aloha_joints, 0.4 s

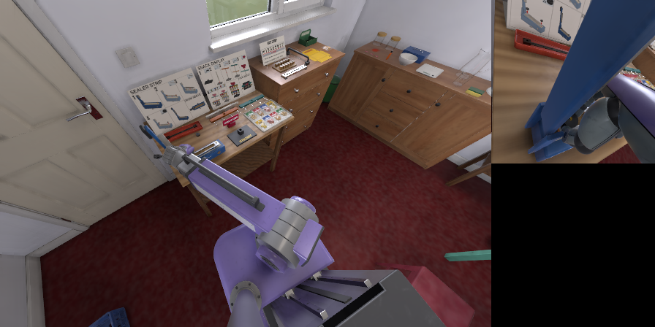R joints -28 81 46 -36 -57 73, 634 218 89, 10 8 -99, 87 -49 5, 22, tips 12 28 122, 24 65 123, 6 65 121, -8 28 65, -17 31 57. Torso joints 664. Base. Camera 19 142 831, 49 -23 -84, -43 -90 0
[-0.487, 1.413, 0.046, -0.621, -1.002, 1.272, 0.23, 0.012, 0.028, 0.122, 0.024, 0.065, 0.123, 0.006, 0.065, 0.121, -0.008, 0.028, 0.065, -0.017, 0.031, 0.057, 0.664, 0.000, 0.000, 0.000]

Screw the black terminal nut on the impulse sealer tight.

[-0.394, 1.405, 0.026, -0.326, -0.761, 0.692, 0.28, 0.013, 0.025, 0.122, 0.024, 0.069, 0.123, 0.006, 0.069, 0.122, -0.008, 0.028, 0.066, -0.016, 0.031, 0.058, 0.664, 0.000, 0.000, 0.000]
